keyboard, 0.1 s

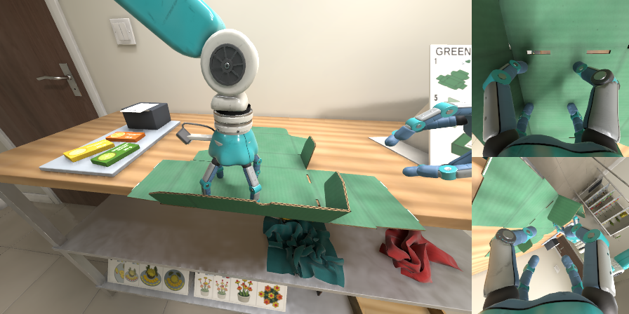R 261 119 203, -80 56 20, -57 -82 4, 60, tips 0 -37 123, 37 0 123, 0 37 123, -37 0 123. L -4 219 239, 0 100 1, -60 0 80, 91, tips 0 52 123, 52 0 123, 0 -52 123, -52 0 123. Base. Head 12 32. Camera 234, 0 53 85, 100 0 0

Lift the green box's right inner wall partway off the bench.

R> d8 f7 s18 L> x1
